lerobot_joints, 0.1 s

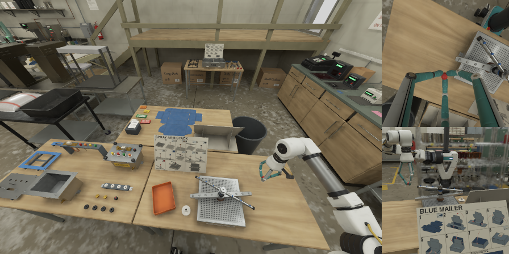R joints 130 60 -108 80 -76 103 114, 566 -378 241, 0 1 -100, 8 100 1, 10, tips 0 -13 200, 9 4 199, -11 5 199. Torso joints 252. Base. Camera 171 1 982, 72 9 -68, 13 -99 -1
{"j1.pos": 129.6, "j2.pos": 59.9, "j3.pos": -107.9, "j4.pos": 79.8, "j5.pos": -76.0, "j6.pos": 102.9, "j7.pos": 113.6, "grip.pos": 6, "thumb_x.pos": 0.0, "thumb_y.pos": -13.3, "thumb_z.pos": 199.5, "index_x.pos": 8.9, "index_y.pos": 3.9, "index_z.pos": 199.0, "middle_x.pos": -10.7, "middle_y.pos": 4.8, "middle_z.pos": 199.3, "t1.pos": 252.4, "forward.pos": 0.0, "left.pos": 0.0, "turn_left.pos": 0.0}

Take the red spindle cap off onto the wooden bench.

{"j1.pos": 127.6, "j2.pos": 61.4, "j3.pos": -109.8, "j4.pos": 72.2, "j5.pos": -79.0, "j6.pos": 101.1, "j7.pos": 105.5, "grip.pos": 0, "thumb_x.pos": 0.0, "thumb_y.pos": 1.9, "thumb_z.pos": 194.4, "index_x.pos": -2.7, "index_y.pos": -5.4, "index_z.pos": 193.8, "middle_x.pos": 4.4, "middle_y.pos": -8.1, "middle_z.pos": 192.2, "t1.pos": 251.7, "forward.pos": -0.1, "left.pos": 0.0, "turn_left.pos": 0.0}
